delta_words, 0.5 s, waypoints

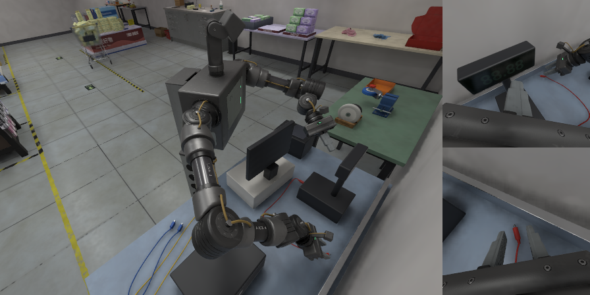R 338 810 300, 69 72 -7, -8 -1 -100, 36. L 401 555 585, 31 47 -82, -93 33 -16, 0. Base. Camera 871, -4 67 74, 100 6 0

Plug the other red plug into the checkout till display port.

R right 15 down 42 away 2 ccw 6 tipright 1 close 8 L right 0 tipaway 0 B500500500
